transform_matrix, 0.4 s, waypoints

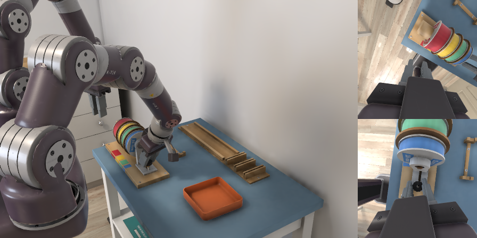R 399 168 60, -14 48 -87, 96 29 0, 26. L 318 358 178, 1 0 -100, 36 -93 0, 23. Base. Camera 30 -762 681, 42 80 -44, 87 -49 -5
right matrix: -0.253 0.957 -0.142 0.399 0.830 0.290 0.477 0.168 0.497 0.003 -0.867 0.060; gripper: 0.026
left matrix: 0.932 0.363 0.005 0.318 0.363 -0.932 -0.002 0.358 0.004 0.004 -1.000 0.178; gripper: 0.023
base: 0.000 0.000 0.000

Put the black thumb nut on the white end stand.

right matrix: -0.254 0.957 -0.140 0.398 0.830 0.290 0.477 0.167 0.497 0.005 -0.868 0.047; gripper: 0.000
